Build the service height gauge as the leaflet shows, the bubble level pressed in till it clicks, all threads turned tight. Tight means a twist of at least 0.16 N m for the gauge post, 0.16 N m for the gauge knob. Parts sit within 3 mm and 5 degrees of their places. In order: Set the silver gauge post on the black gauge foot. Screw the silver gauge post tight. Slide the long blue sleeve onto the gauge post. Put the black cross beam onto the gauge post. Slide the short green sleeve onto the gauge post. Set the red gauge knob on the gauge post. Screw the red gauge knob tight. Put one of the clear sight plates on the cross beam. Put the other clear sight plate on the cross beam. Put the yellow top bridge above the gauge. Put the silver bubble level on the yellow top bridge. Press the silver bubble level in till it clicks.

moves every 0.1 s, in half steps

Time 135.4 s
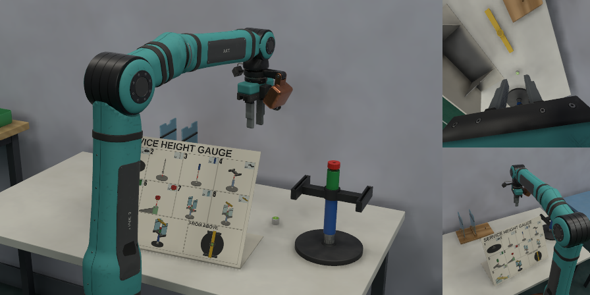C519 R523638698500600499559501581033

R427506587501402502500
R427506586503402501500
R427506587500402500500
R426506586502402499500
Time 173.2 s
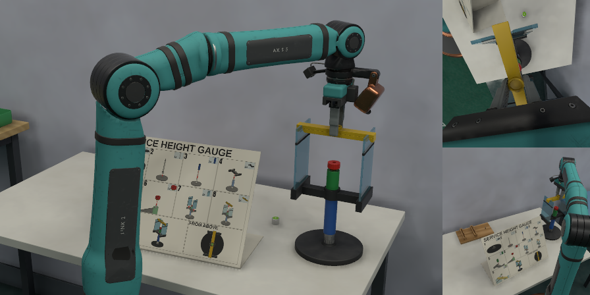C519 R571625640500600500544500590030

hold
hold
hold
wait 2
R497486499
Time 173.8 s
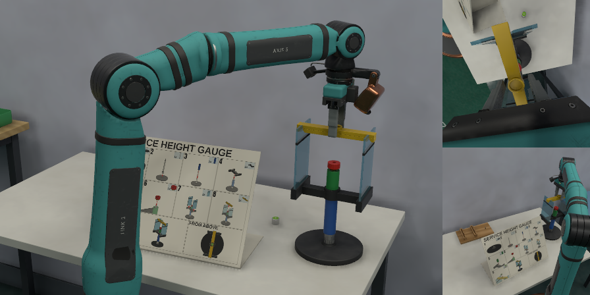C519 R571625640499600500545501589049

R497474499
R497458504
R496450511
R500450536
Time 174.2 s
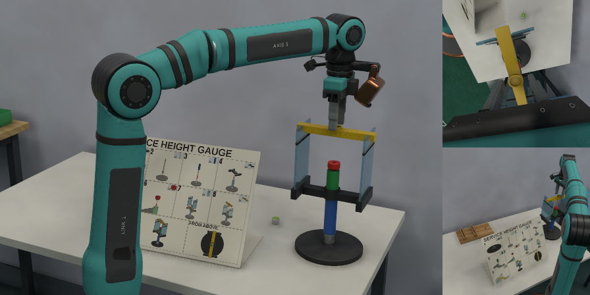C519 R571619641500600500545500589049

R501458564500500500495
R500474597
R494492617
R487514625
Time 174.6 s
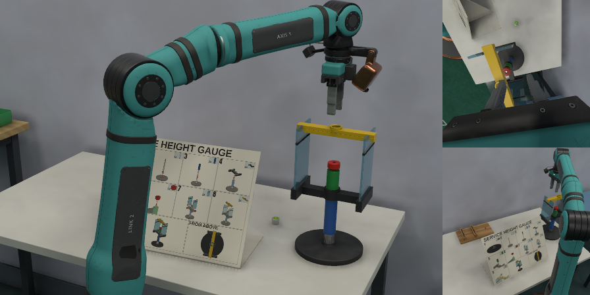C519 R572614655500600499545501589044

R480534624
R473554615
R465572603
R458588586502498499500
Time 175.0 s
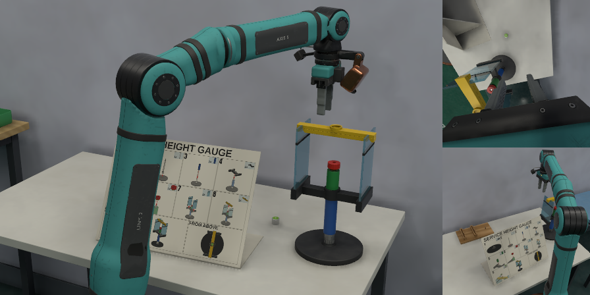C519 R568622675500600499545501589044

R453600571502496499500
R447608551502490499500
R445614534502482499500
R444616518502474499500
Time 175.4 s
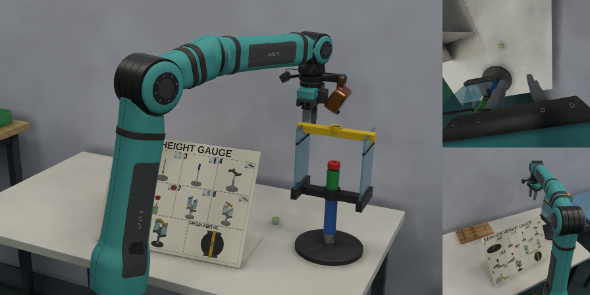C519 R560641686500600499540501591044

R443618505502468499500
R444620494501466502500
R443620488501464502500
R445620480500464500500
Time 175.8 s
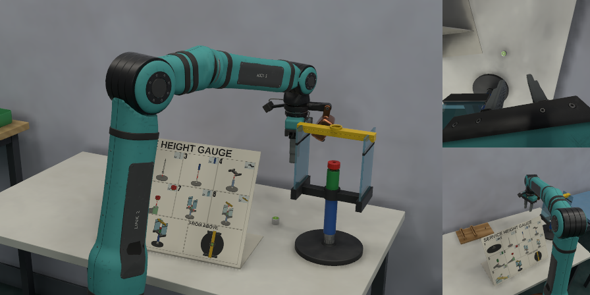C519 R551662686499600499522501598044

R447618475502464500500
R450618470502468500500
R456618469502472500500
R464608472500482500500
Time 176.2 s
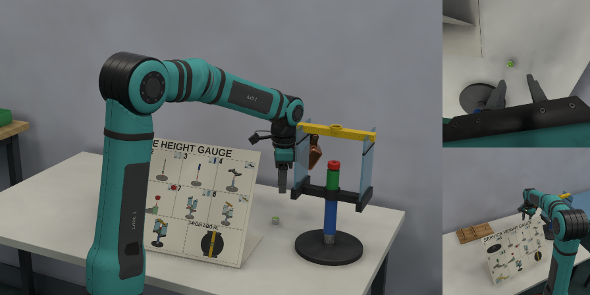C519 R543683681500600500502500600044

R474594477500488500500
R484570486
R492548492
R496524498
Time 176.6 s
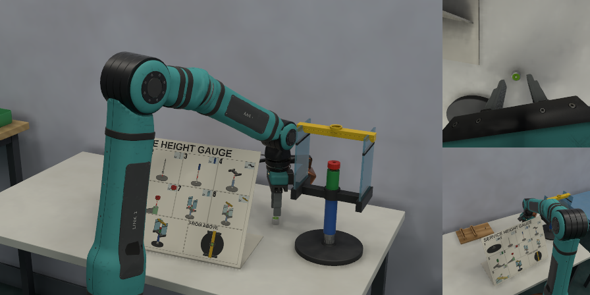C519 R539697679499600500496500600044

R498508498
hold
hold
hold
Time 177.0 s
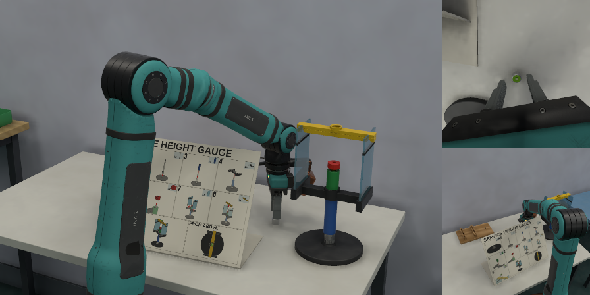C519 R539699678500600500497500600044

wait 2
R498506500
R500516500
R500524500
R500524500
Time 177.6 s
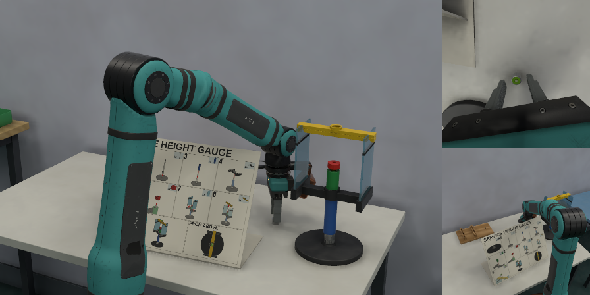C519 R539702678499600500497500600044

R498518500500502498500
R498510498
hold
hold
R498498500
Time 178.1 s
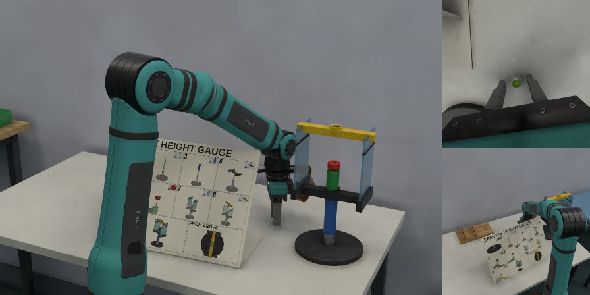C519 R539704678500600500497500600044

R498498500500500500460
R498498500500500500460
R498498500500500500466
hold
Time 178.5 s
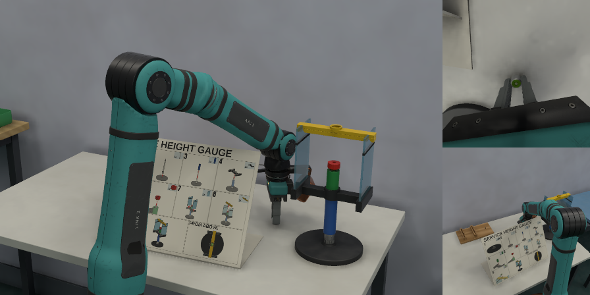C519 R539704679500600500497500600021

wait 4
R498486498
R500472498
R500446502
R504424506
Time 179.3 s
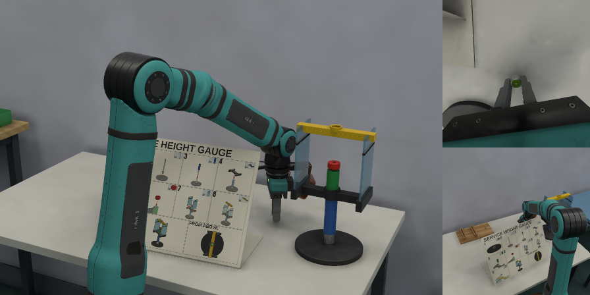C519 R540700678500600500497500600021

R510398514
R518382520
R527374529500504500500
R535374531500508500500
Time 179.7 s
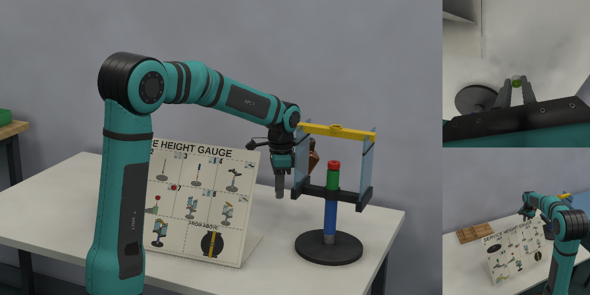C519 R542682682500600500498500600021

R541376531500510500500
R546376526500510500500
R550376521
R552376511500504500500
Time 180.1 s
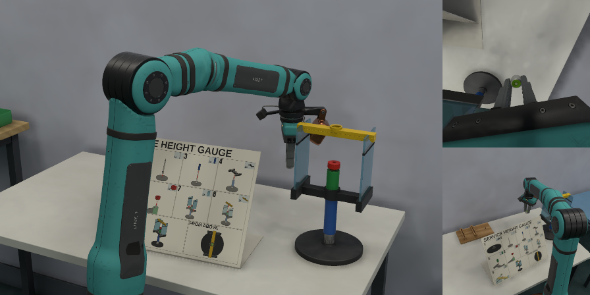C519 R550661687500600500503500600021

R554378496
R553378482500502500500
R553382464
R550386448
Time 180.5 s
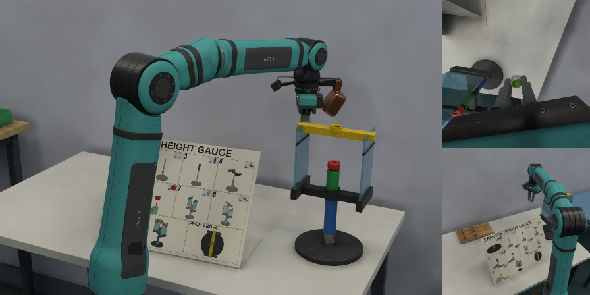C519 R559640685500600500504500600021

R545394430
R538400416
R532410404
R527418397
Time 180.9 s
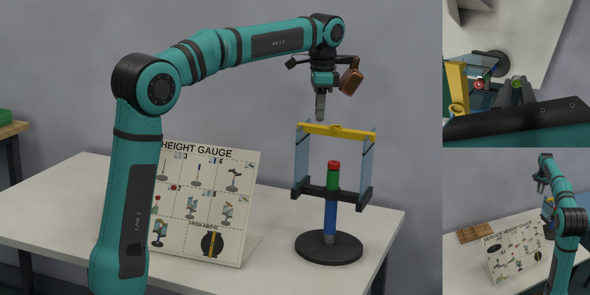C519 R567623672500600500504500600021

R521428387
R517436383
R511452383
R507468394
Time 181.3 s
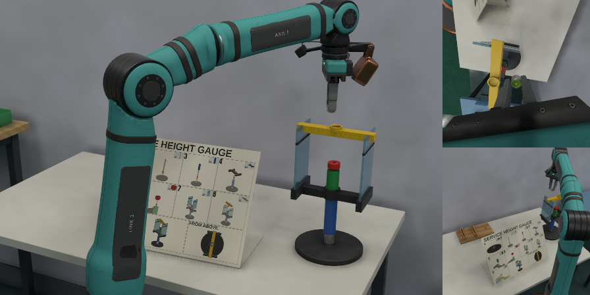C519 R571612652500600501505499600021

R502490416
R499508440
R498522466
R497524486
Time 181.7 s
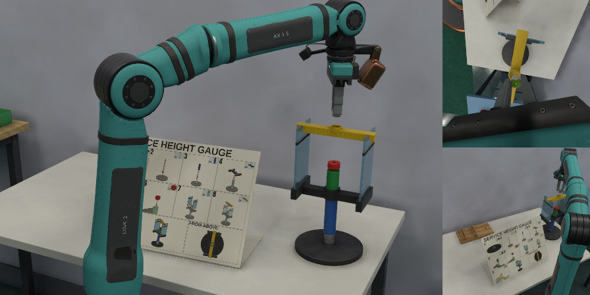C519 R571612640500600500504500600021

R498518496
hold
hold
hold
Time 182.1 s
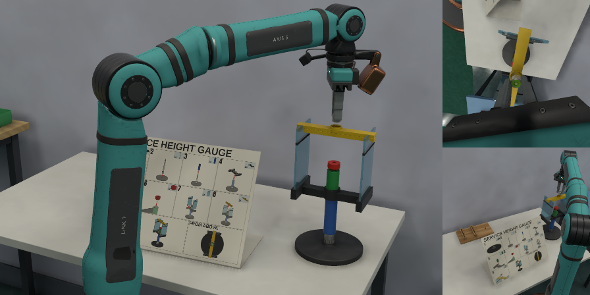C519 R571615640500600500504500600021

R496500498
R496504498
R496510498
R498514498
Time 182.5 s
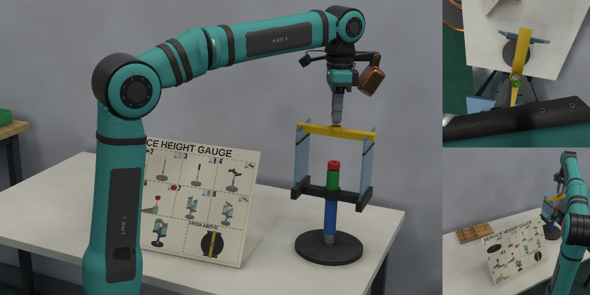C519 R571616640500600500504500600021

R498518498
R498516498
R496510500
hold
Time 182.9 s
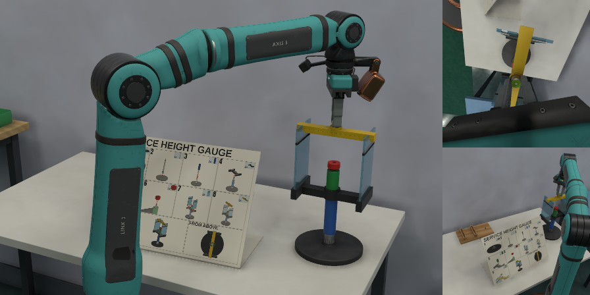C519 R571619640500600500504500600021

hold
R498498498
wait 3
R498498498500500500514
hold
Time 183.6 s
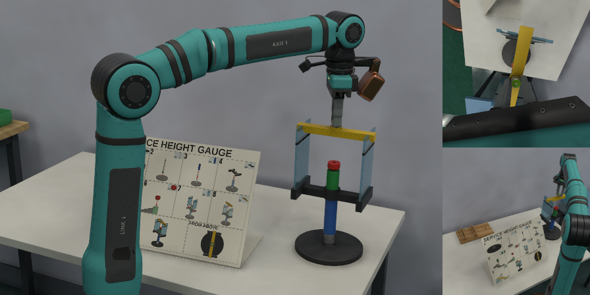C519 R571619640500600500504500600031

hold
R496498500
R496492500
R496484500
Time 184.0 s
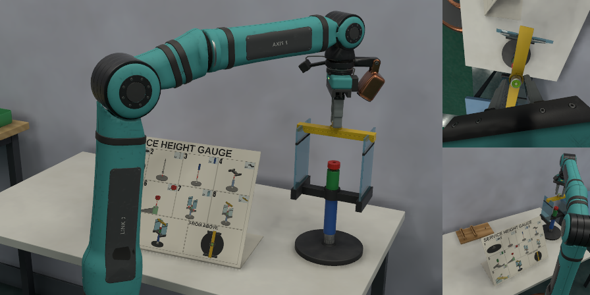C519 R571619640500600500504500600035

R498476498
R498472498
R498474500
hold
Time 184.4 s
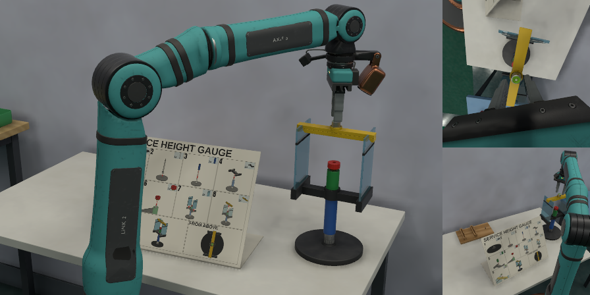C519 R571615640500600500504500600035

hold
hold
R496498498500500500465
hold
hold
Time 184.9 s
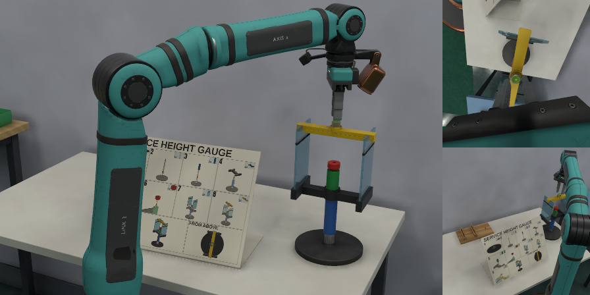C519 R571615640500600500504500600013

hold
hold
R498504498
R498510498
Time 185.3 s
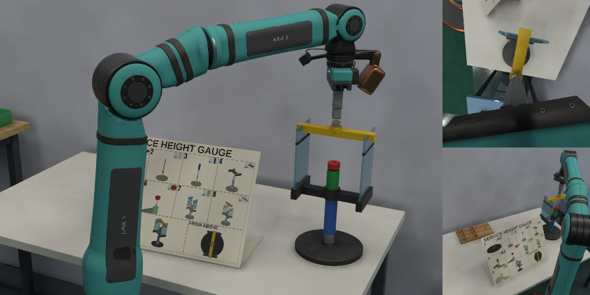C519 R571615640500600500504500600000

R498516498
R498516500
R498514500
R498518500
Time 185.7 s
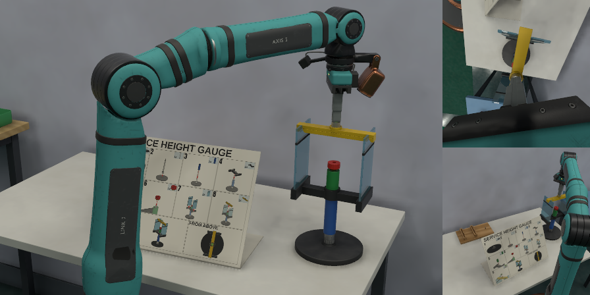C519 R571617640500600500504500600000

R498522500
R498524498
hold
hold
R500524500
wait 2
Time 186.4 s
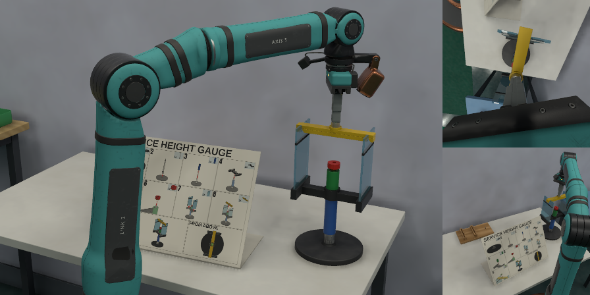C519 R571617640500600500504500600000

R500516498
R500504498
R500484498
R496464498
R482442499
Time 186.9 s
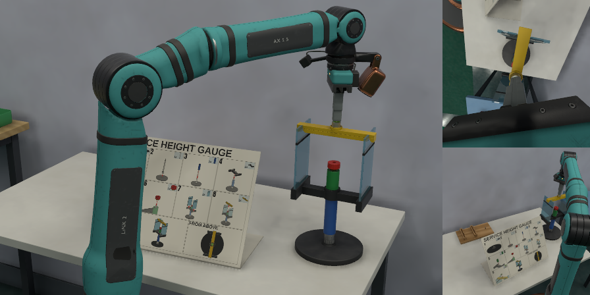C519 R572615640500600500504500600000

R464432500500500500540
R436436501500500500540
R416444502500500500540
R406460502500500500540
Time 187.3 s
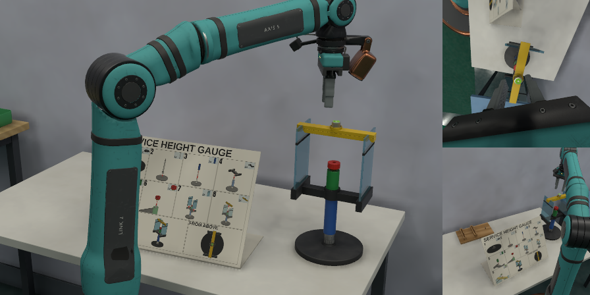C519 R563605640500600500505500600046

R414472502500500500540
R436486501500500500523
R458490502
R476492499
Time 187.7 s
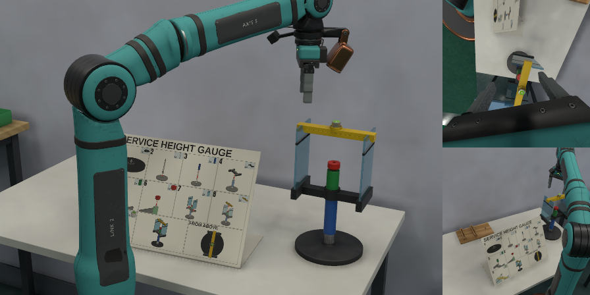C519 R551601641500600500505500600090

hold
hold
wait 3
R498498500
hold
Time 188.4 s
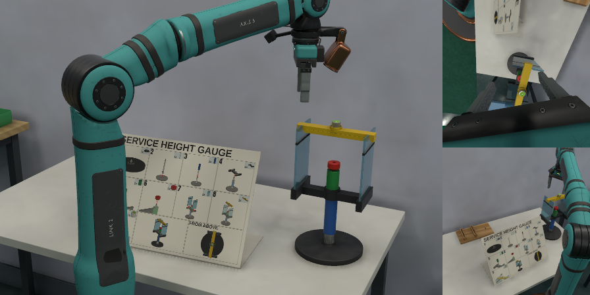C519 R550601641500600500505500600090

hold
hold
hold
hold
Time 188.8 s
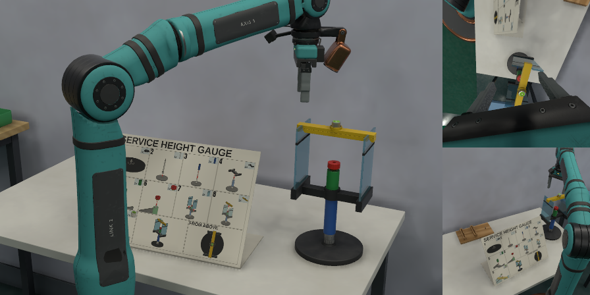C519 R550601641500600500505500600090

hold
hold
hold
hold
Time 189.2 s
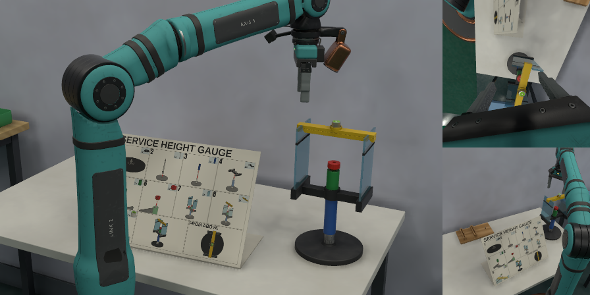C519 R550601641500600500505500600090

done
